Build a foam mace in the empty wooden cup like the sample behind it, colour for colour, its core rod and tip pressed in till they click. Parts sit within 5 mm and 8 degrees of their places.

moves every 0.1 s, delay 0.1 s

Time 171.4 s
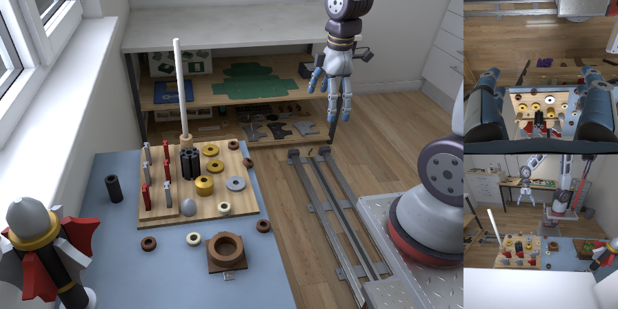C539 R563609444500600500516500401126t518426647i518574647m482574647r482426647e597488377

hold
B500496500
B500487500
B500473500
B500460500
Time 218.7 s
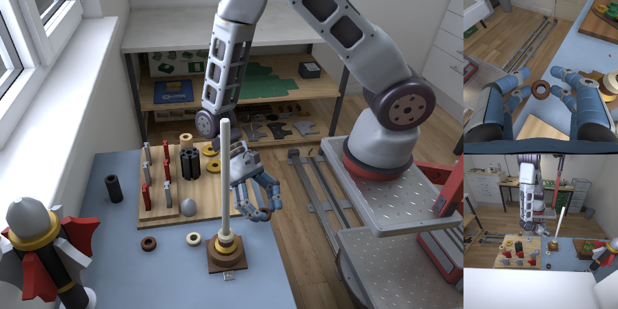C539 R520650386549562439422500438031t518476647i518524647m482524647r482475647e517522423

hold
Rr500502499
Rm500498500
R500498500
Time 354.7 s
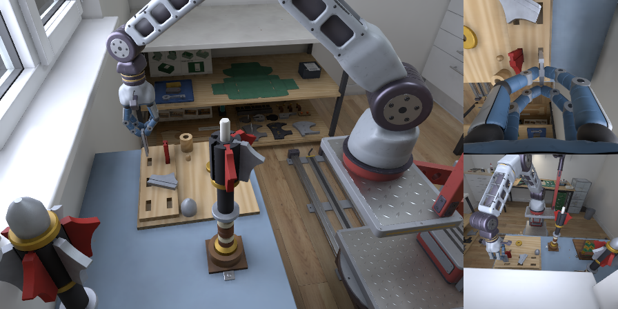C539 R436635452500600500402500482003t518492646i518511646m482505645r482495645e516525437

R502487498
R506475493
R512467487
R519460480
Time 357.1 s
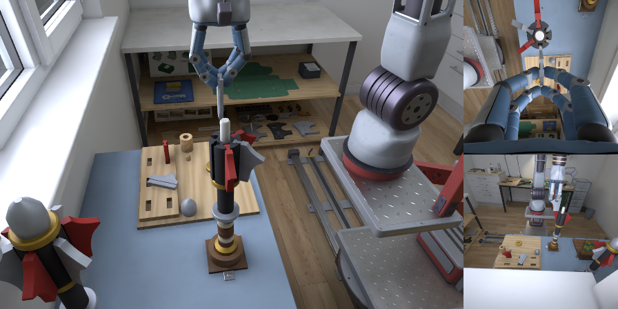C539 R494562384498600498401498485002t518493645i518511645m482505645r482495645e583488417

hold
hold
hold
R500501500
hold
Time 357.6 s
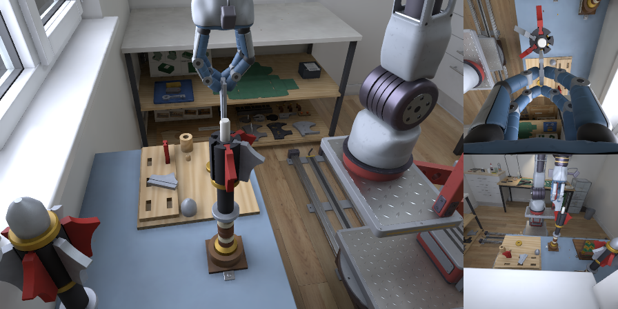C539 R495562382499600498401498485002t518493645i518511645m482505645r482495645e583488417

hold
hold
hold
R497501499500497499500
R495504498500495498500
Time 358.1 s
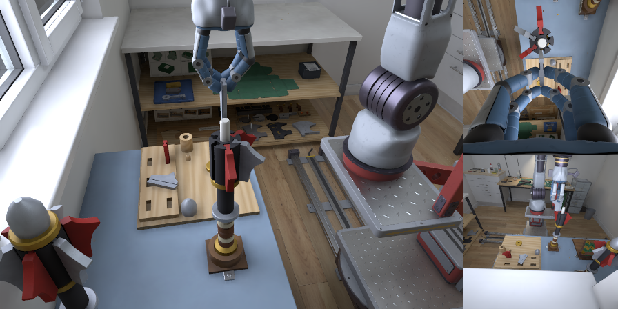C539 R495562382499600498401498485002t518493645i518511645m482505645r482495645e583488417

R495506498
R498505499500498500500
R499505499500499500500
R500506499
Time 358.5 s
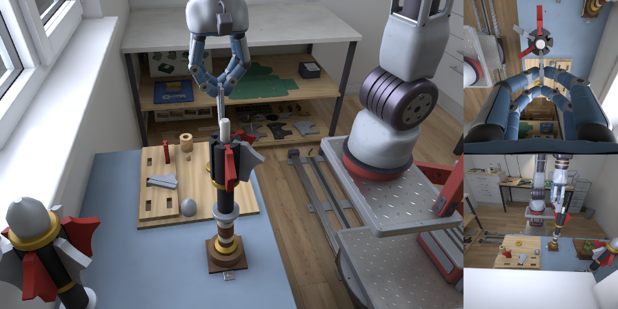C539 R493564381500600498402500480002t518493645i518511645m482505645r482495645e580488416

R500506500
R500504500
R500502500
hold
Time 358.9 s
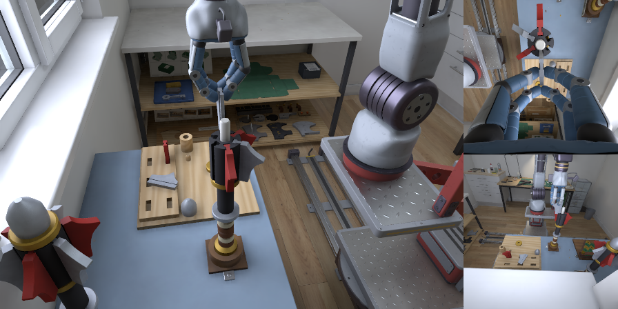C539 R493567381501600498402500480002t518493645i518511645m482505645r482495645e580488416

hold
hold
R500506499
R500515499
R501527499500502500500
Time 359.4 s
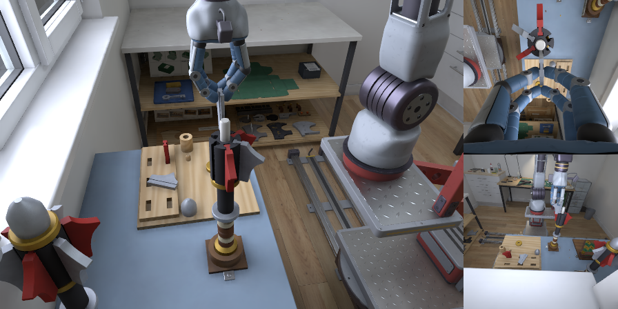C539 R493567381500600498402500480002t518493645i518511645m482505645r482495645e580488416

R502536500500503500500
R502535500500503500500
R502528500500503500500
R501518501
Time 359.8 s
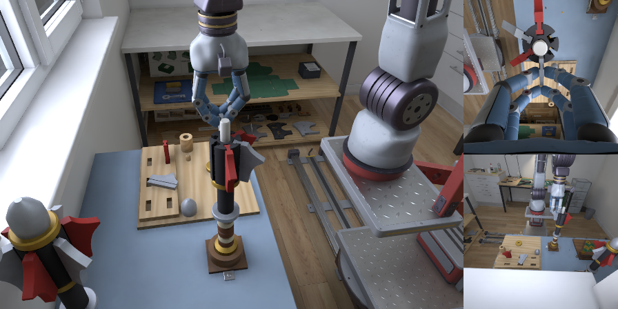C539 R494580381501600498401500483002t518493645i518511645m482505645r482495645e577489415

R500511501
hold
R500501500
hold
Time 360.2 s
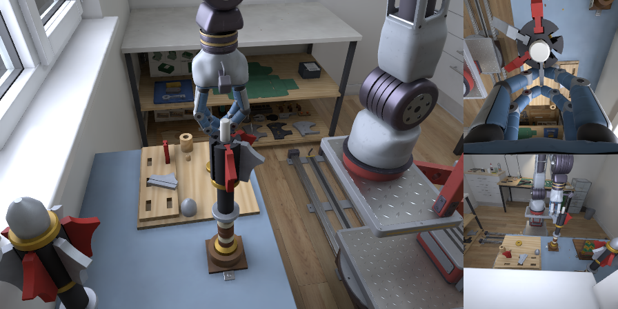C539 R494586381501600498401500485002t518493645i518511645m482505645r482495645e576489414

hold
R500501500t500505498i500492497m500492497r500508497
Rt500499500i500499500m500499500r500501500
Ri500501500m500501500r500499500
hold
R500500500t500500499i500501499m500501499r500499499
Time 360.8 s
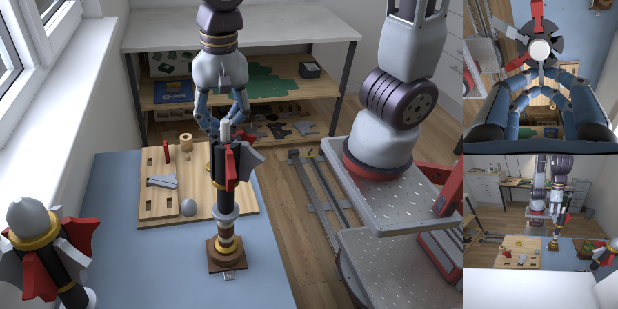C539 R494586381501600498401500485006t518491646i518512646m482507646r482493646e576489414

R500499500t500499500
R500498500t500495500i500504500m500505500r500495500
R500497501t500490501i500510501m500511501r500489501
R500493502t500488500i500513501m500514501r500486501
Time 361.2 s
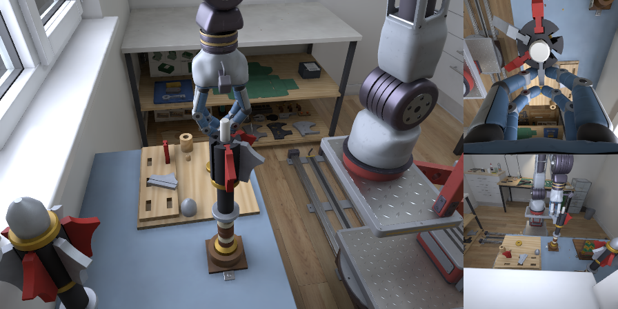C539 R494586381501600498401500485010t518489646i518514645m482509645r482491645e576489414

R499487503t500488501i500513501m500514501r500486501
R498480507t500492500m500511500r500489500
R496477512i500504500
R490485521i500500499r500497500
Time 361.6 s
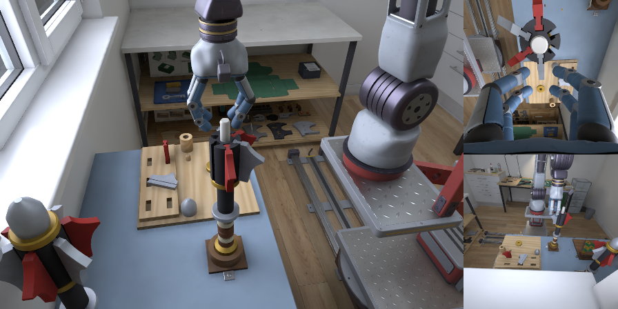C539 R494581383501600498401500485038t518474647i518528647m482524647r482476647e578489415

R484500529501499500500i500498500
R479513537
R476520542
R474526543
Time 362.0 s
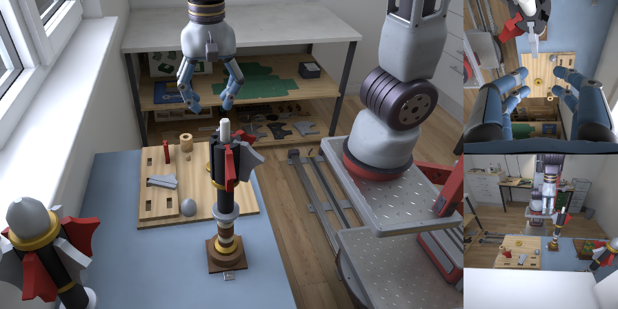C539 R488579394501600498401500484039t518473646i518528647m482527646r482473646e575489417

R474528542
R474530541501499501500
R474531540
R475532539
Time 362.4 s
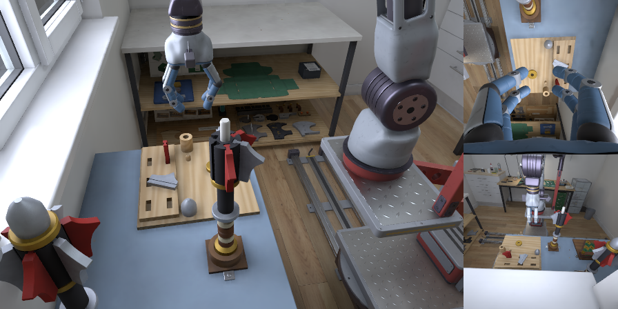C539 R477590412501600499401500483039t518473646i518527647m482527646r482473647e564492420

R475532538
R475532538
R474533537
R474534537
